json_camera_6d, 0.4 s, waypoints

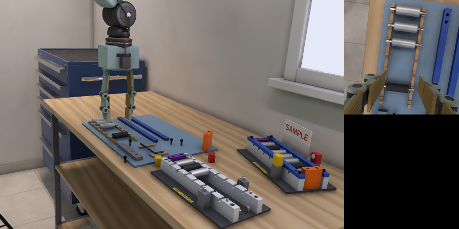R -192 -3 1211, -6 96 27, 83 -10 54, 69. Base. Camera 429, 6 -96 -27
{"arm": {"position": [-0.192, -0.003, 1.211], "rotation": [-0.548, -0.252, 0.798, 0.835, -0.101, 0.541], "gripper": 0.069}, "base": [0.000, 0.000, 0.000]}

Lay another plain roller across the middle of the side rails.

{"arm": {"position": [-0.241, -0.011, 1.271], "rotation": [-0.548, -0.263, 0.794, 0.834, -0.100, 0.543], "gripper": 0.069}, "base": [0.000, 0.000, 0.000]}
